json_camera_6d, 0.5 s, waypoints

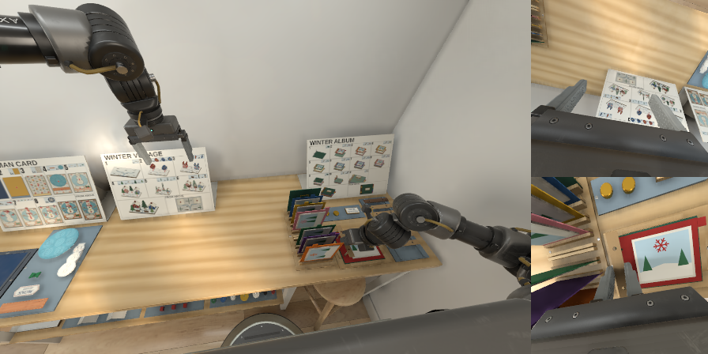R 305 238 666, -15 45 88, 99 -1 17, 19. L -282 -55 519, 0 70 72, -99 9 -9, 110. Base. Camera 714, 0 -70 -72
{"right": {"position": [0.305, 0.238, 0.666], "rotation": [-0.080, -0.894, 0.440, 0.986, -0.006, 0.167], "gripper": 0.019}, "left": {"position": [-0.282, -0.055, 0.519], "rotation": [0.125, 0.712, -0.691, -0.992, 0.090, -0.087], "gripper": 0.110}, "base": [0.000, 0.000, 0.000]}

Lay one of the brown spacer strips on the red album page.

{"right": {"position": [0.305, 0.247, 0.674], "rotation": [-0.079, -0.894, 0.440, 0.986, -0.005, 0.167], "gripper": 0.000}, "left": {"position": [-0.282, -0.055, 0.518], "rotation": [0.125, 0.713, -0.690, -0.992, 0.090, -0.087], "gripper": 0.110}, "base": [0.000, 0.000, 0.000]}
